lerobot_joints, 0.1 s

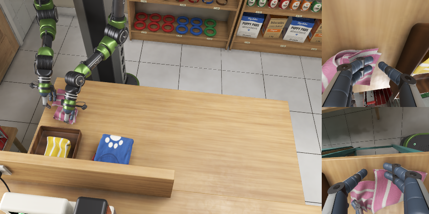R joints -18 -7 99 -14 -46 -160, 500 -108 22, 13 2 -99, -99 -6 -13, 36, tips 0 -27 146, 12 26 147, -12 27 147. L joints -22 6 83 -20 -39 -140, 584 23 23, 21 -20 -96, 98 8 20, 11, tips 0 15 145, 12 -13 146, -12 -14 146. Torso joints 673. Base. Camera 1303 589 1356, -55 -6 -83, -17 99 4
{"right_j1.pos": -18.2, "right_j2.pos": -6.9, "right_j3.pos": 99.2, "right_j4.pos": -14.4, "right_j5.pos": -46.3, "right_j6.pos": -159.9, "right_grip.pos": 29, "right_thumb_x.pos": 0.0, "right_thumb_y.pos": -27.0, "right_thumb_z.pos": 145.5, "right_index_x.pos": 11.5, "right_index_y.pos": 25.7, "right_index_z.pos": 146.6, "right_middle_x.pos": -11.5, "right_middle_y.pos": 27.1, "right_middle_z.pos": 146.6, "left_j1.pos": -22.5, "left_j2.pos": 5.8, "left_j3.pos": 83.3, "left_j4.pos": -19.6, "left_j5.pos": -38.8, "left_j6.pos": -140.0, "left_grip.pos": 9, "left_thumb_x.pos": 0.0, "left_thumb_y.pos": 15.1, "left_thumb_z.pos": 145.4, "left_index_x.pos": 11.5, "left_index_y.pos": -13.0, "left_index_z.pos": 146.3, "left_middle_x.pos": -11.5, "left_middle_y.pos": -13.6, "left_middle_z.pos": 146.3, "t1.pos": 672.7, "forward.pos": 0.0, "left.pos": 0.0, "turn_left.pos": 0.0}

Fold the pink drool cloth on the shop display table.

{"right_j1.pos": -17.9, "right_j2.pos": -6.8, "right_j3.pos": 98.7, "right_j4.pos": -14.4, "right_j5.pos": -45.8, "right_j6.pos": -160.2, "right_grip.pos": 29, "right_thumb_x.pos": 0.0, "right_thumb_y.pos": -27.3, "right_thumb_z.pos": 145.6, "right_index_x.pos": 11.5, "right_index_y.pos": 25.5, "right_index_z.pos": 146.5, "right_middle_x.pos": -11.5, "right_middle_y.pos": 28.0, "right_middle_z.pos": 147.6, "left_j1.pos": -22.5, "left_j2.pos": 5.9, "left_j3.pos": 83.2, "left_j4.pos": -19.6, "left_j5.pos": -38.7, "left_j6.pos": -140.0, "left_grip.pos": 11, "left_thumb_x.pos": 0.0, "left_thumb_y.pos": 15.1, "left_thumb_z.pos": 145.2, "left_index_x.pos": 11.5, "left_index_y.pos": -15.9, "left_index_z.pos": 147.3, "left_middle_x.pos": -11.5, "left_middle_y.pos": -14.0, "left_middle_z.pos": 146.4, "t1.pos": 672.4, "forward.pos": 0.0, "left.pos": -0.2, "turn_left.pos": 0.0}
